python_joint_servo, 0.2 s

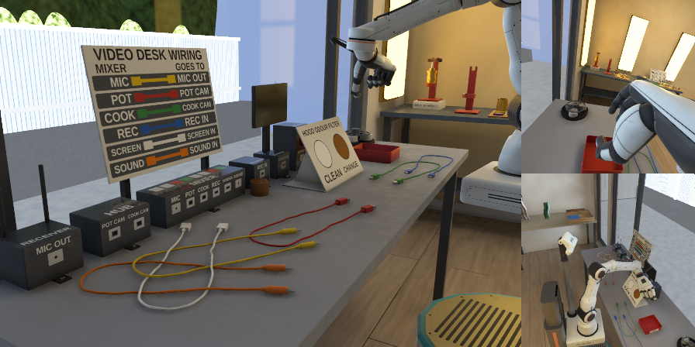R joints -29 11 104 -93 108 111, 594 27 255, 38 -35 -86, -12 -94 33, 36, tips 22 25 169, 22 103 162, 9 62 106, -14 57 94, -31 55 85. Torso joints 394. Base. Camera -221 1506 372, 64 -73 -25, -75 -66 0
arm.servo_j([-0.508, 0.189, 1.814, -1.617, 1.888, 1.934])
arm.gripper.move(0.036)
arm.move_thumb(0.022, 0.025, 0.169)
arm.move_index(0.022, 0.103, 0.162)
arm.move_middle(0.009, 0.062, 0.106)
arm.move_ring(-0.014, 0.057, 0.094)
arm.move_little(-0.031, 0.055, 0.085)
torso.move(0.394)
base.move(0.000, 0.000, 0.000)

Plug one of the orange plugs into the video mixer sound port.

arm.servo_j([-0.513, 0.212, 1.726, -1.521, 1.841, 1.781])
arm.gripper.move(0.028)
arm.move_thumb(0.022, 0.028, 0.161)
arm.move_index(0.024, 0.093, 0.156)
arm.move_middle(0.008, 0.062, 0.106)
arm.move_little(-0.030, 0.055, 0.085)
